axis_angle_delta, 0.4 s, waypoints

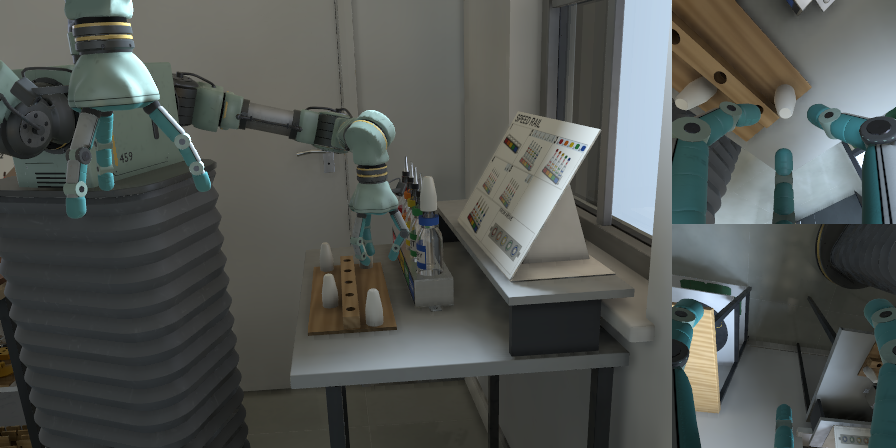R 378 -359 400, 0 0 -100, 0 100 0, 142, tips 0 -82 147, 71 41 147, -71 41 147. L 511 157 152, 0 0 -100, 99 12 0, 48, tips 0 32 147, 28 -16 146, -27 -16 147. Base. Camera 828 -875 516, -35 90 -27, 94 34 -7

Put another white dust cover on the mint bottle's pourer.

right position: 0.0 0.0 0.0
left position: -0.9 -1.6 -4.9; rotation: 0.01 0.01 1.00 7.5; gripper: 4.8; thumb: 0.0 0.0 -0.1; index: 0.0 0.0 0.0; middle: 0.0 0.0 0.0
base: 0.0 0.0 0.0
